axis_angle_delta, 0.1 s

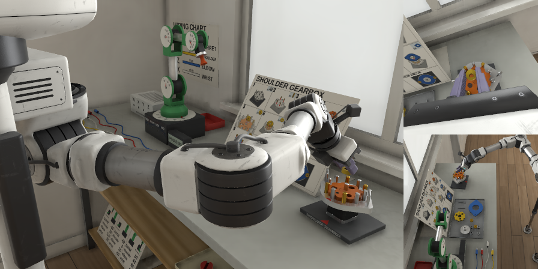R 811 -302 150, 67 -19 -72, -27 -96 0, 23. Base. Camera -10 -605 538, 67 65 -36, 69 -72 0

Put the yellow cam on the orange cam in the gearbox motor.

position: -0.2 -1.0 -2.1; rotation: 0.00 0.00 -1.00 1.5; gripper: 1.1
base: 0.0 0.0 0.0
